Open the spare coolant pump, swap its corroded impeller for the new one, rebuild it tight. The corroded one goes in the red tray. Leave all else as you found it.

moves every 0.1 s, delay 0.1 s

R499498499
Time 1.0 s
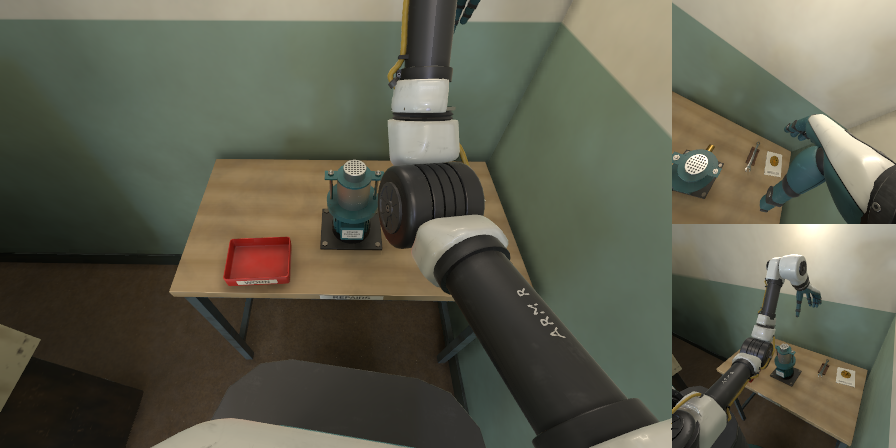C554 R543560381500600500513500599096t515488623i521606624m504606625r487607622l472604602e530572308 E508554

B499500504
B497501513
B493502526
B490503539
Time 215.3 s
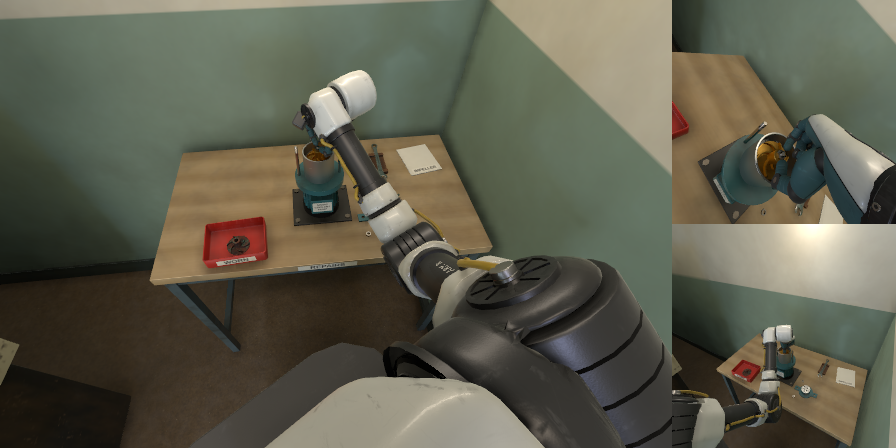C554 R493631402500600500446500584007t518531606i518563607m506543574r490540566l478539559e537615316 E464554

hold
R499499499
hold
R499499499
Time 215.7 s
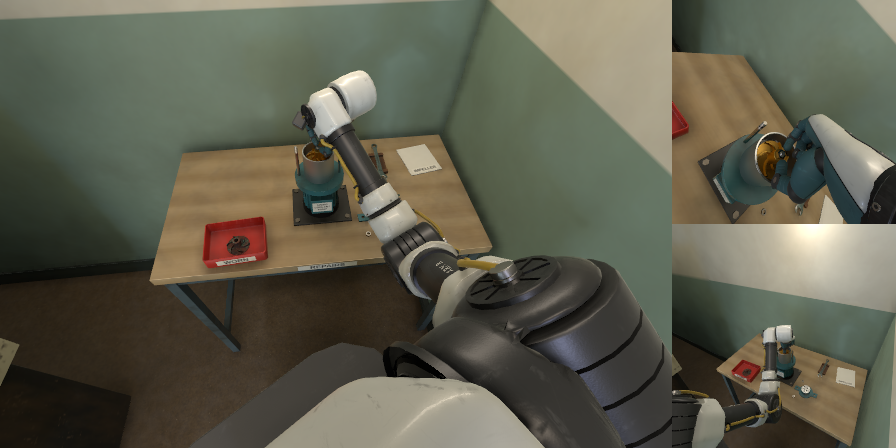C554 R493631402500600500446500584007t518531606i518563607m506543574r490540566l478539559e537615316 E464554

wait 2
R499498499t499504500i500496500
R498498499500501500500
R498498499500502500500t500504500i501495500
R499498498500503500500i500495500
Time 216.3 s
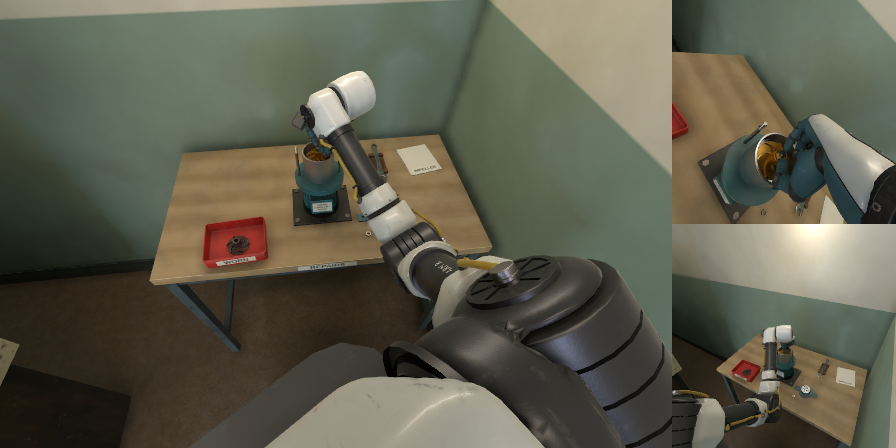C554 R493631402500600500446500584003t517534606i518560608m506543574r490540566l478539559e536615316 E464554

R500498498500504500500t501497500i501495500
R500499498500506500500t501502498i501497498r500500499
R500499498500511500500m500500499r500501498l500500499
R500499498500517500500t500504499i500496498m500500498
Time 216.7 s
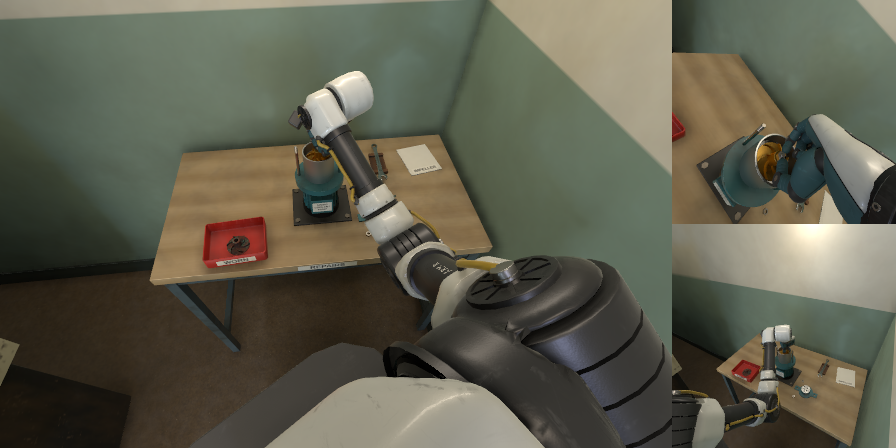C554 R493631402500600500452500588002t518533606i519558608m506543574r490540566l478539559e535616315 E464554

R500498498500520500500t500504499r500501498l501500498
R500499498500521500500t501505498i501494498m500500498r500500498
R500499498500521499500i501494497m500500498l500501498
R499499498500521499500t502506497
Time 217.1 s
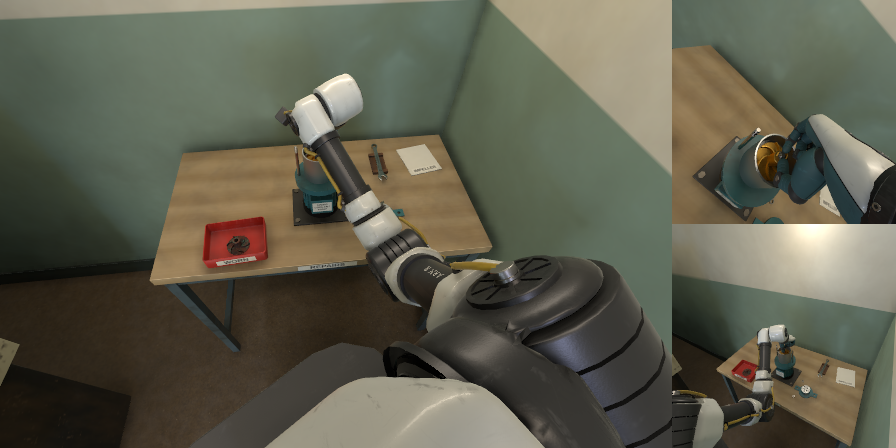C554 R493631402500600500477500597002t517534606i519558608m506543571r490541563l479539557e528617312 E464554

R499499498500521500500t502507496i501493496r500500499
R499499498500520500500
R499499499500515500500t503508496i502492496m500500499r500500499l501500499
R498499499500511499500t503509496
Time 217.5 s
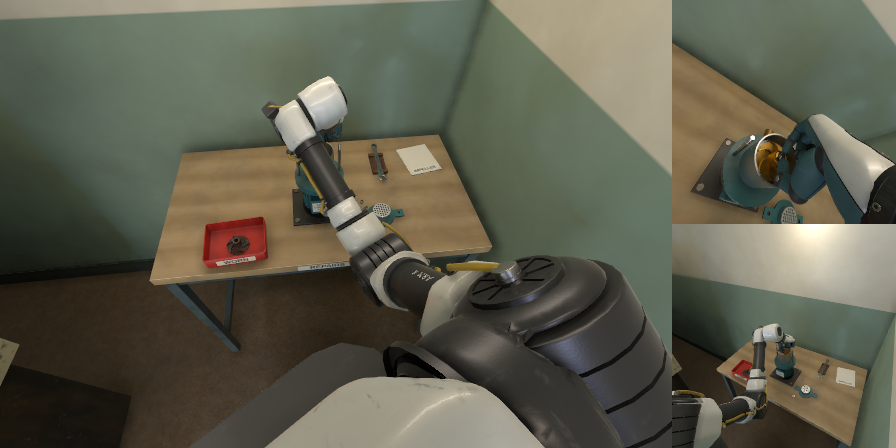C554 R493631401500600500504500600001t516534606i518557608m506543570r490541562l478540556e522617311 E464554

R498499499501507500500t503510495i502491496m500500499r500501499
R498499499500507500500
R498499499500506500500t503512494i501490494m500500499r499501499l500500499
R498499499500507500500
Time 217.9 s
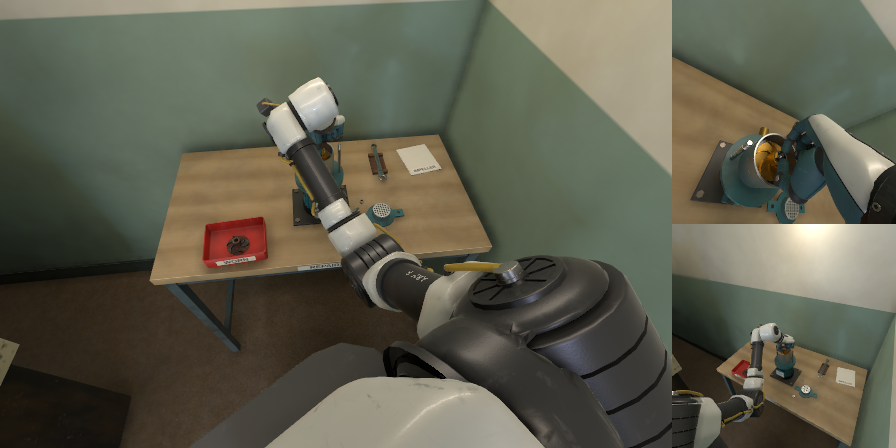C554 R493631401500600500515500599001t516534606i520557608m506543569r490541561l479540555e519617311 E464554

R498499499500512500500t504513493i501489494m500500499r500500499
R498499499500517500500
R498499499500520500500t504514492i502489494m500501499r500500499
R498499499500519500500
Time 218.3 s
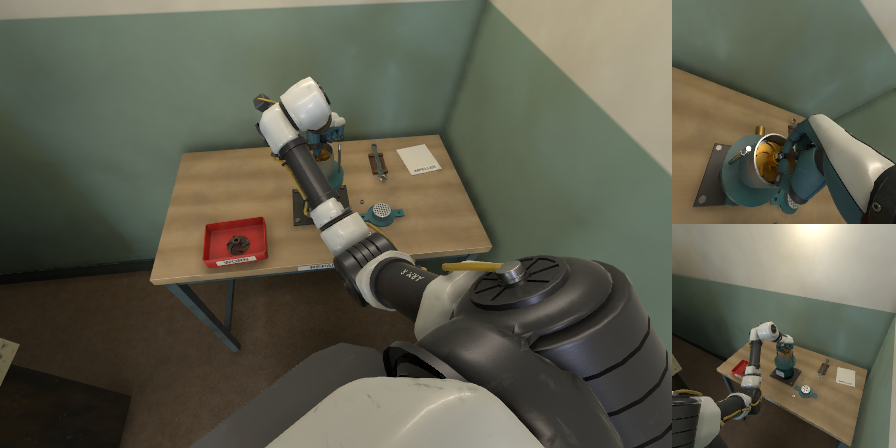C554 R493631401500600500532500595001t515534607i518557608m506543568r490541560l479540555e515615311 E464554

R498499500500513500500t506515491i503488493m500500499l500501499
Rt506516490i503487492m500500499
hold
Rt506517490i503486492m500500499r500501499
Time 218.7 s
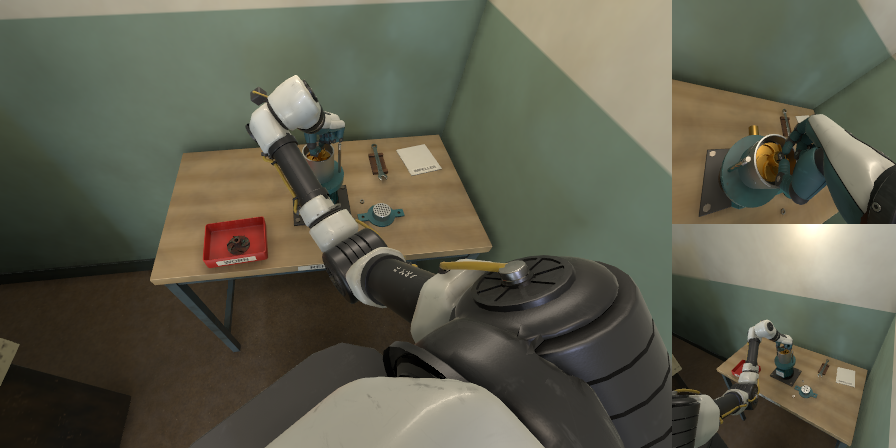C554 R494631401500600500546500589001t515534607i518557608m506544567r490541560l478541554e513614312 E464554

Rt506518489
R499499499
Rt507519488i503485491m500500499r500500499l500500499
hold
Rt507520487i504484490r500500499
Rt504513493i501490494
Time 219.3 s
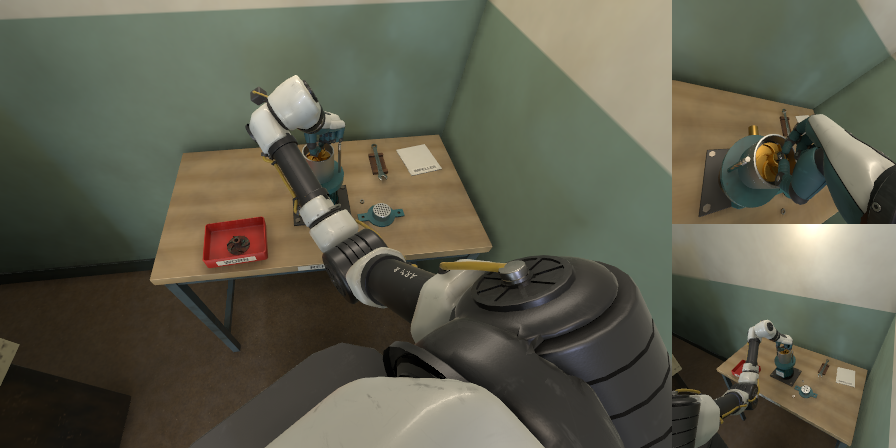C554 R494631401500600500545500589001t515534607i518556608m506544565r490542558l478541553e513614311 E464554

R498499500t500502499i500498499
R498500500t500498500i500502500r500500501
Rt500496500i500504500
Rt500493501i499508500m500500502r500500502l500500501
Rt501495500m500499505r500498503l501498503
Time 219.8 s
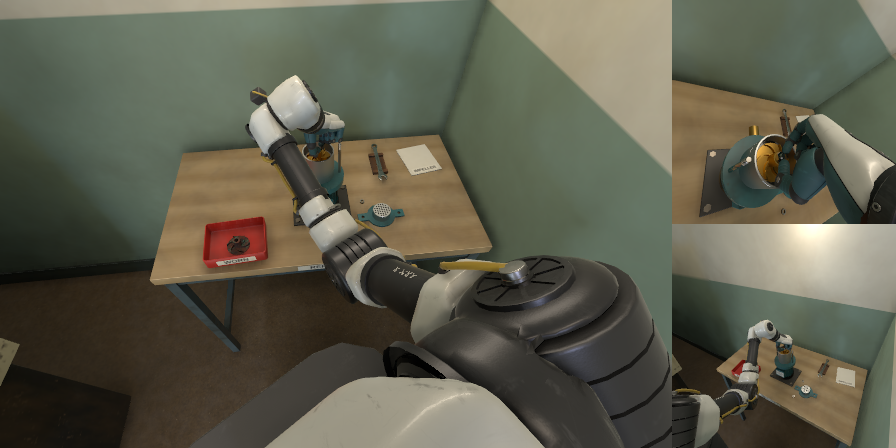C554 R493631401500600500545500589005t515531607i518559608m506544565r490542559l478541553e513614311 E464554

Rt502499500m500500506r500498504l501498503
Rt502502499i500501500m500500506l500500502
R500498499500498500500r500500502l500500502
R499498499500491500500t501501500m500500503r500500502
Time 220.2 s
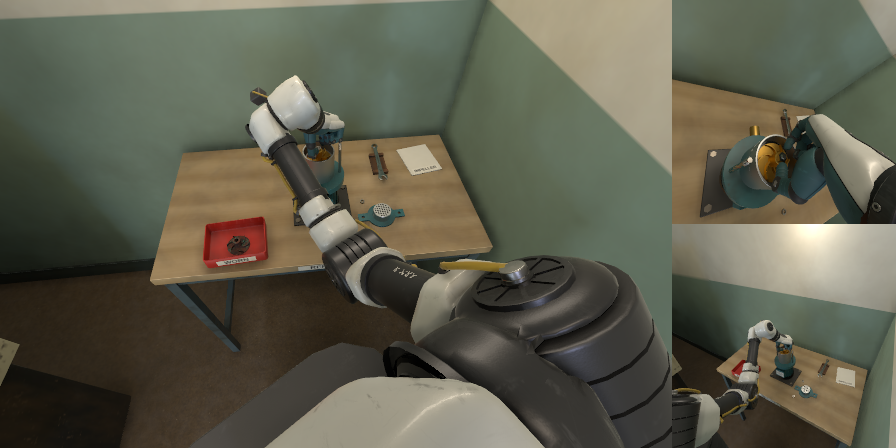C554 R493631401500600500545500589010t517529606i518565608m506543572r490540563l478540556e513614311 E464554

R499498499500484500500r500500502l500500502
R500498499500481500500r500500502
R500498499500480500500l500500502
R500498499500480500500r500500501
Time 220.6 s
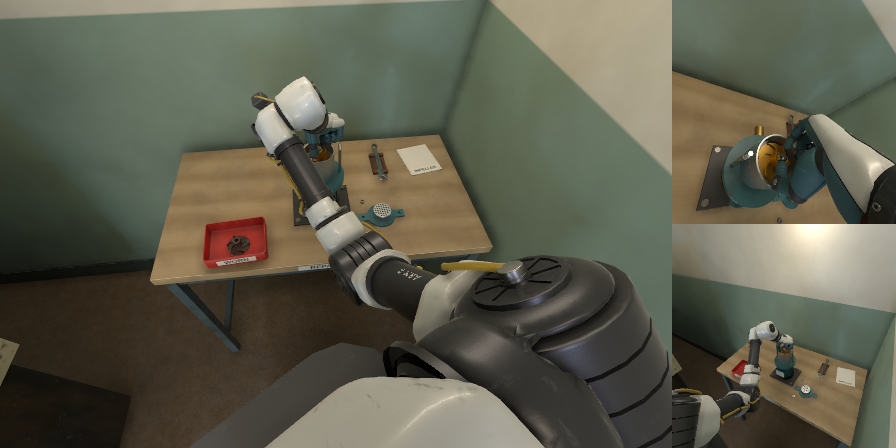C554 R493631401500600500527500596009t517530607i518565608m506543574r490540565l478540558e518616311 E464554

R499498499500480500500l501500501
R500498499501481500500
R500498499500481500500
R500497499500481500500
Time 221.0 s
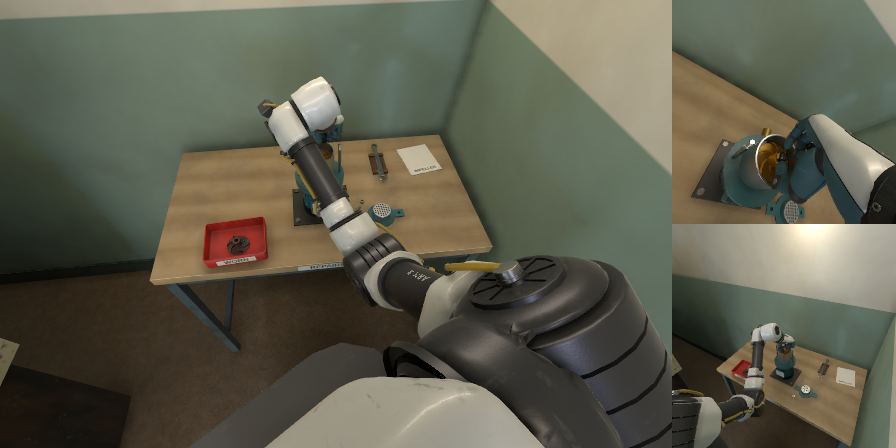C554 R493632401500600500500500600009t517530607i518565608m506543574r490540566l479539559e524617311 E464554

R499498499500481500500
R499499498500481500500
R499498499500481501500
R500497499500481501500
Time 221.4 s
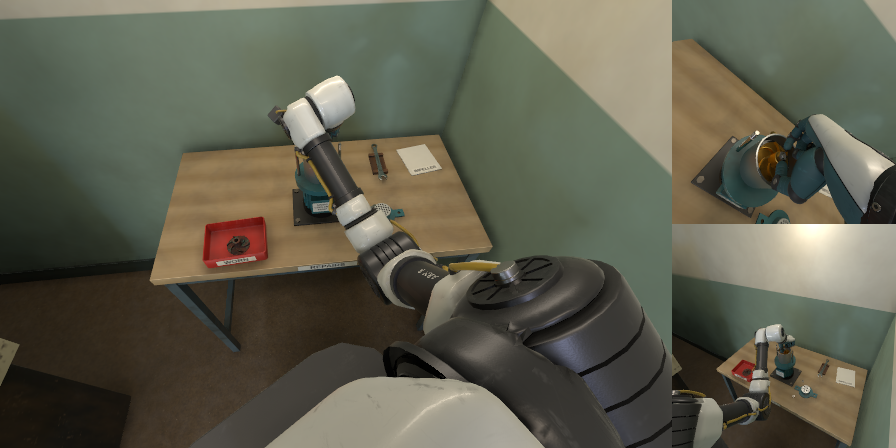C554 R493632402501600500475500597009t517530607i518565608m506543574r490540566l479540559e530617313 E464554

R500498499500480500500
R500498499501480500500
R499498499501483500500
hold
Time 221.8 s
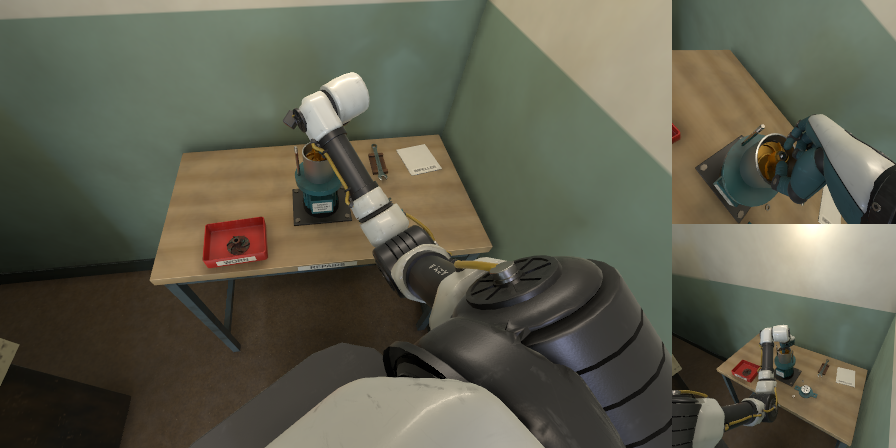C554 R493631402500600500450500587009t517530607i518565608m506543574r490540566l479540559e536616315 E464554

hold
hold
Rt500505500i500495500
R500498499500501500500
Ri500495500
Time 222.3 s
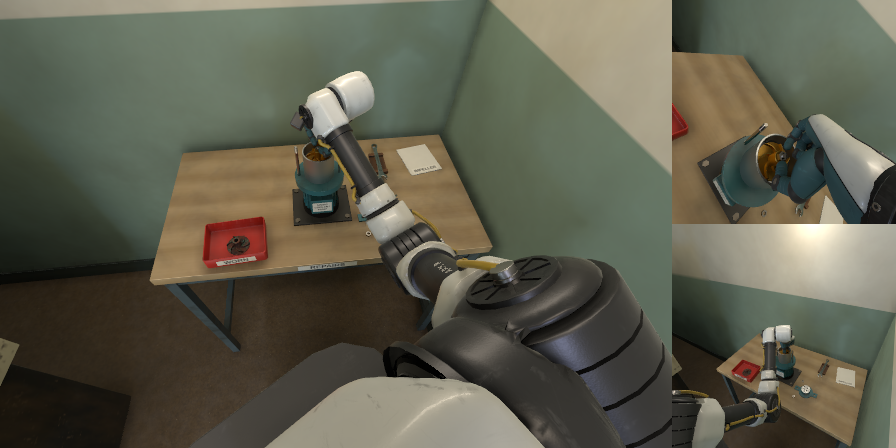C554 R493631402500600501446500584006t517532607i518562608m506543574r490540566l479540559e536615315 E464554

R500498498500502500500t500499500i501495500
R500498498500504500500t500497500i501495500
R500499498500507500500i500497500
R500499498500512500500t501503498i501496497m500500499r500500499
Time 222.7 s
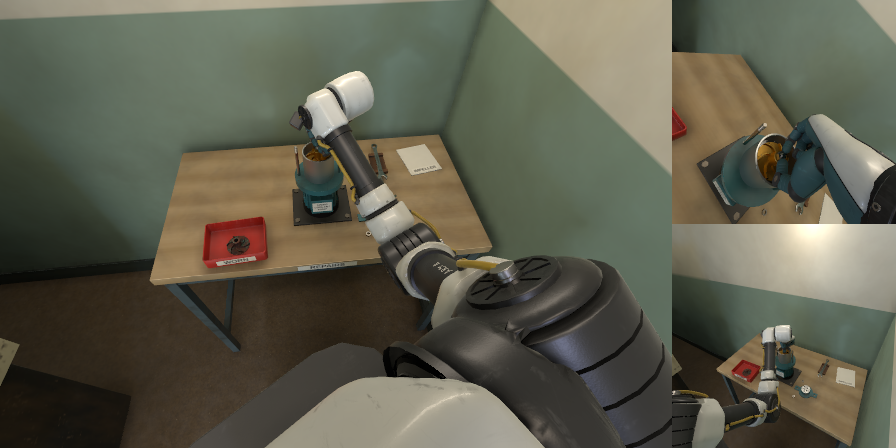C554 R493631402500600500449500586004t517532607i519558609m506543574r490540566l479540559e535616315 E464554

R500499498500517500500m500500498r500500498l500500499
R501498497500520500500t501505498i501496497m500500498l500500498
R500498497500521500500t500505498i500495497m500500498r500501498
R500498498500521500500i501493497m500500498r500501498l500500498
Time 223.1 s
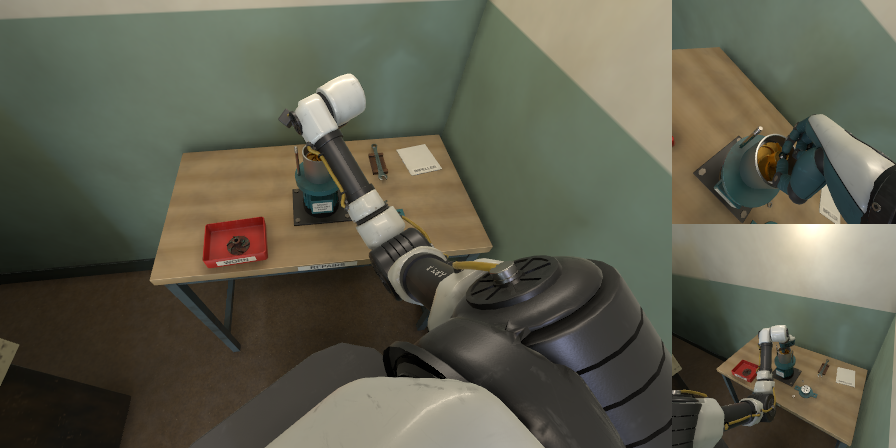C554 R493631402500600500470500595002t518533606i519558608m507544572r490540564l479540558e530617313 E464554

R500499498500521500500t501505498m500500498
R500499498500520500500t502506497i502492496
R499499498500520500500t502507497m500500499r500500499
R499499498500520500500t502507496i501491495m500500499l500500499
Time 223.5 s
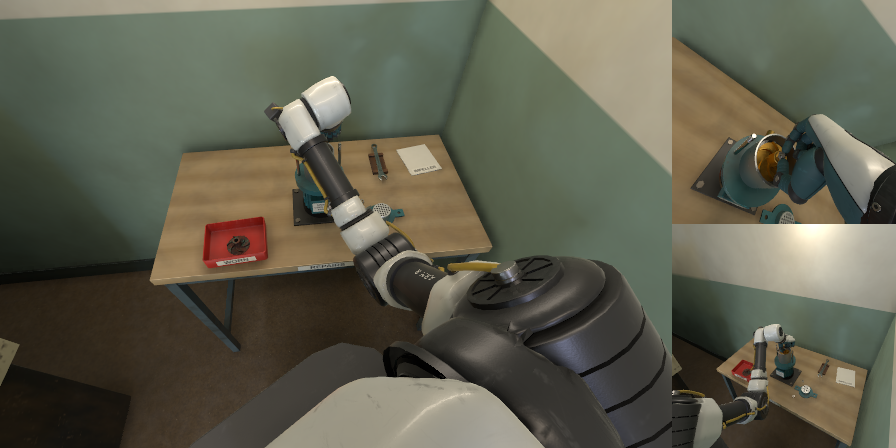C554 R493631402500600500497500600002t516533606i519558608m507544570r490541562l479540556e523617311 E464554

R499499498500521499500
R499499499500521499500t503509495i501491495m500500499r500500499
R498499499500521500500
R498499499500521500500t504510494i502491495m500500499
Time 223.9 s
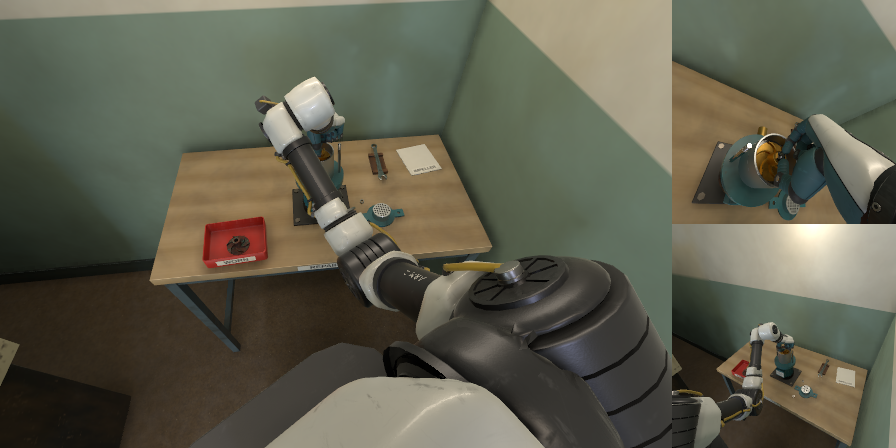C554 R493631401500600500525500597001t516534606i519556607m507544569r490541561l478540556e516616311 E464554

R498499499500519500500
R498499499500513500500t504511494i502490495m500500499r500501499l500501499
Rt504512493i501489494
hold
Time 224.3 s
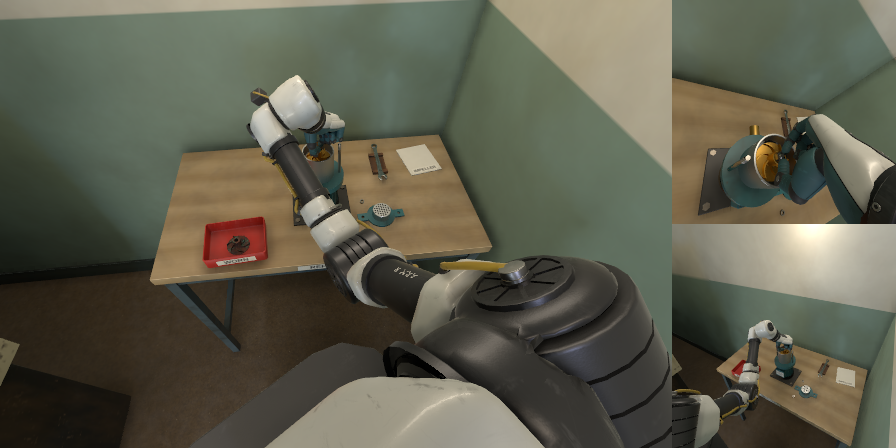C554 R494631401500600500545500589001t516534606i519557608m507544568r490541561l478540555e513614312 E464554

Rt505513493i503488493m500500499r499500499
hold
R499498499500500500500t505514492i503487492l501500499
hold
Rt505515491i503486491m500501499r500501499
Rt505516490i503485491l500500499
R499499499t503510495i502491495r500500499
